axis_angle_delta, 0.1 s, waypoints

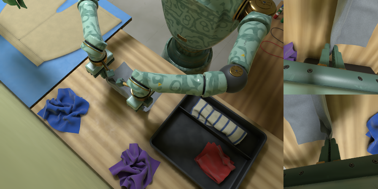R 596 -115 94, -2 1 -100, 100 0 -2, 3. L 599 99 94, -2 1 -100, -100 0 2, 9. Base. Camera 856 304 933, -32 -26 -91, -65 76 1

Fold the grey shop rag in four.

right position: -1.6 -0.2 -0.1; rotation: -0.06 1.00 0.04 0.5; gripper: 0.0
left position: -1.7 -0.2 -0.2; rotation: 0.02 0.94 0.34 0.5; gripper: 0.5
base: 0.0 0.0 0.0
